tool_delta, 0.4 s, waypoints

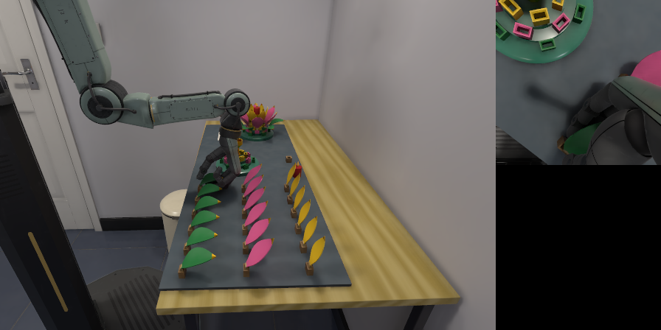R -130 457 758, -76 63 -18, 63 77 2, 18, tips 20 37 149, 31 74 150, 8 75 150, -13 49 80. Base. Camera 509, 0 47 88, 100 0 0

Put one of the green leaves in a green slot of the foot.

R500500500500500500492t500505500i500496500m500495500r500500500 B500500500
